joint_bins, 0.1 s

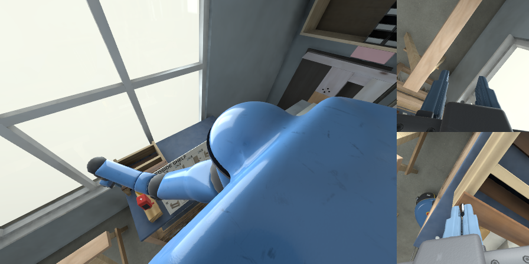R joints -17 36 60 -1 -96 -6, 617 -52 999, 0 -1 -100, 40 -92 1, 6. L joints 27 52 63 -1 -99 71, 678 523 1187, 24 13 -96, 96 12 25, 42. Torso joints 835. Base. Head -55 47. Camera 76 -65 1761, 39 -56 -73, -82 -57 0

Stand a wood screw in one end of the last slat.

128 128 127 128 129 128 12 128 128 128 128 128 128 114 128 128 128 128 128 128
